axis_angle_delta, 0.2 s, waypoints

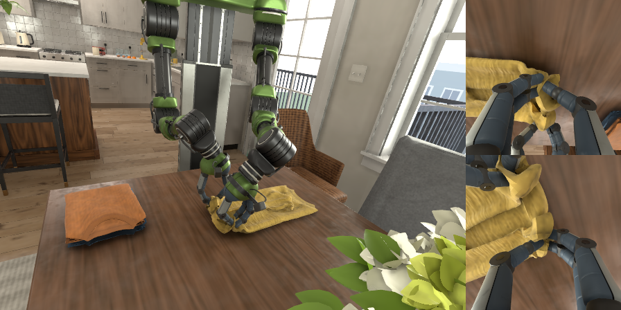R 567 -63 47, 18 0 -98, -2 -100 0, 0, tips 0 -7 141, 12 10 145, -12 10 145. L 669 -28 48, -12 -5 -99, 26 -97 2, 0, tips 0 6 141, 12 -7 144, -12 -7 144. Base. Camera 1158 -210 465, -87 28 -39, 26 96 12

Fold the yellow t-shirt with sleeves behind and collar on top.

right position: -0.4 1.0 1.7; rotation: -0.03 -0.73 0.69 1.5; thumb: 0.0 2.2 -1.3; index: 0.0 -2.0 -1.0; middle: 0.0 -2.1 -1.0
left position: -0.3 1.0 1.6; rotation: -0.91 0.09 0.41 1.2; thumb: 0.0 -2.1 -1.4; index: 0.0 1.9 -1.0; middle: 0.0 1.8 -0.9
base: 0.0 0.0 0.0
